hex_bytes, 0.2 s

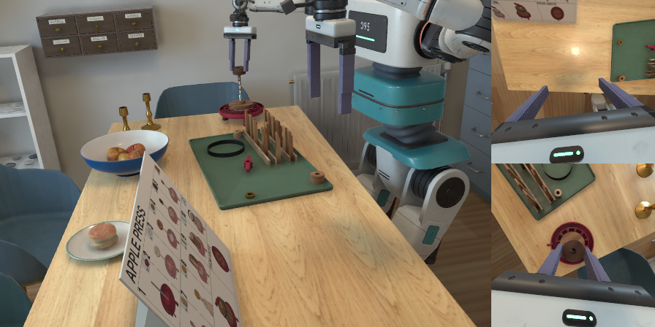R -53 415 1951, -9 98 -18, -89 0 46, 53. L 158 284 971, 0 100 0, -30 0 95, 128. Base. Camera 640, -3 40 92, 100 6 0

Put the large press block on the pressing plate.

7EE8138198148257E8AA5800800800800800800000800800800
